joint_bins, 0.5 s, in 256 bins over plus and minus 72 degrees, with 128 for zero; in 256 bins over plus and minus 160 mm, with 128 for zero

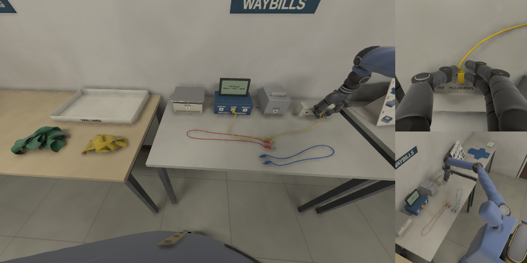R joints 102 41 -123 52 -70 22 6, 971 -603 58, 8 1 -100, -13 99 0, 14, tips 0 -18 177, 15 17 178, -15 19 178. Torso joints 623. Base. Camera 135 10 638, 66 16 -73, 22 -97 -1

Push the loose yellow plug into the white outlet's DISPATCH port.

128 128 128 128 128 128 128 11 128 129 128 128 122 128 128 131 128 128 128 128 128
